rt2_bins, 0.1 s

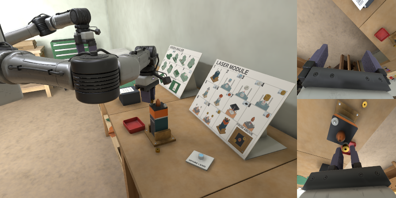R 423 -489 179, 0 0 -100, -99 -11 0, 22. L 441 -80 330, 0 0 -100, 0 -100 0, 94. Base. Camera -128 -963 495, 69 60 -40, 63 -77 -6

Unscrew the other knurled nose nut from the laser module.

0 131 128 128 128 128 84 196 128 128 128 128 128 128 0 128 128 128
